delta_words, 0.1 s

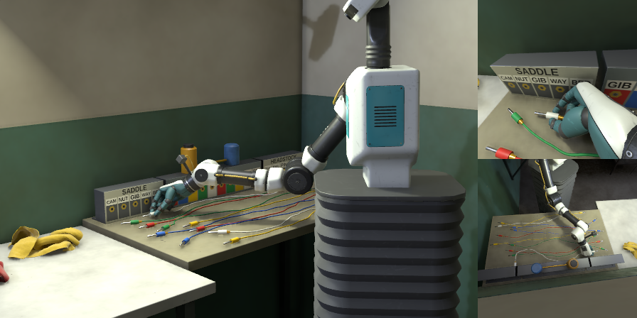R -282 603 2114, -52 72 -46, -64 3 77, 1, tips 16 35 124, 16 59 125, 6 44 67, -10 40 59, -21 40 53. Base. Camera 1442, 0 20 98, 100 1 0

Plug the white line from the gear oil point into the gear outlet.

R right 19 up 20 away 3 cw 4 close 1t500505499i500495499m500501498r500501499l500501499 B500500500
